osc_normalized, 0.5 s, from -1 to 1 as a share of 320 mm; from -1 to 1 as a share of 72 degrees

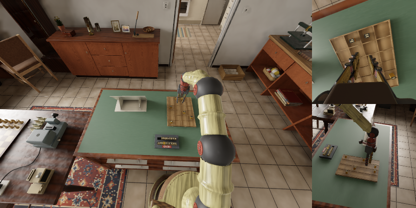R 764 146 74, -2 0 -100, -6 -100 0, 32. Base. Camera 53 211 943, 58 14 -81, 23 -97 0

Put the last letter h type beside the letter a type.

[0.210, -0.053, -0.023, 0.000, 0.004, 0.186, 0.52, 0.000, 0.000, 0.000]
